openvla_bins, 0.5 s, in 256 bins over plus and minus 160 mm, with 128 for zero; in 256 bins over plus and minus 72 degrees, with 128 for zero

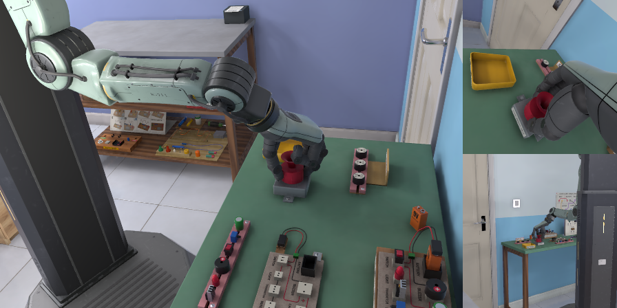R 123 30 831, 7 80 60, 94 -26 23, 36, tips 19 28 148, 31 83 150, 8 83 150, -14 52 68. Base. Camera 529, -10 -84 -53

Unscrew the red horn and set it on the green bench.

129 128 128 121 69 90 47 129 128 128 128 128 128 128 128 128 128 128 128 128 128 128
